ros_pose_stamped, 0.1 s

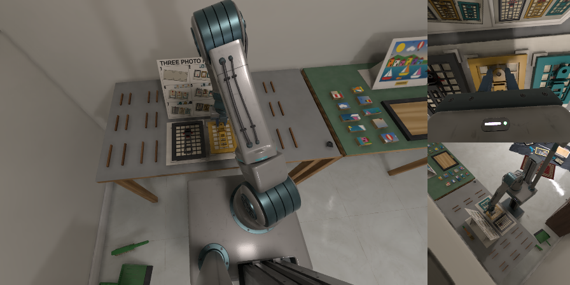R 494 52 39, 0 -1 -100, 2 -100 1, 27. Base. Head -6 62. Camera -12 143 798, 47 -5 -88, -10 -99 0
pose: {position: {x: 0.4941, y: 0.0517, z: 0.0386}, orientation: {x: 1.000, y: 0.008, z: 0.001, w: 0.006}}
gripper: {position: 0.0273}
base: {forward: 0.0000, left: 0.0000, turn_left: 0.000}
head: {pan: -0.103, tilt: 1.083}

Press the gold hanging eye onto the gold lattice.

pose: {position: {x: 0.4936, y: 0.0519, z: 0.0335}, orientation: {x: 1.000, y: 0.008, z: 0.001, w: 0.006}}
gripper: {position: 0.0169}
